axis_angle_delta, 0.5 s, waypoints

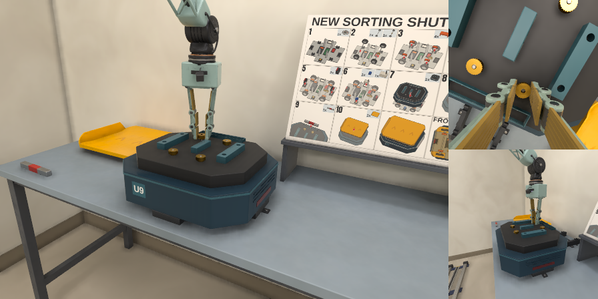R 948 47 189, 0 0 -100, -31 95 0, 27. Base. Camera 52 -495 510, 84 42 -34, 46 -89 3

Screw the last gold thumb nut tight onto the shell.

position: 0.1 0.0 0.2; rotation: 0.00 0.00 -1.00 47.2; gripper: 1.3
base: 0.0 0.0 0.0
